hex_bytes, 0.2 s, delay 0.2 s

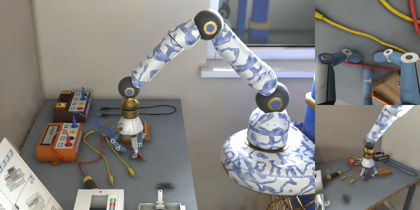R -87 829 1313, 0 100 0, -34 0 94, 31, tips 0 -23 132, 20 12 133, -20 11 133. Base. Camera 833, 0 44 90, 100 -1 0

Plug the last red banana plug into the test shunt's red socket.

7E47D977C800802BCFC908008008007F37F8805800800800800800800
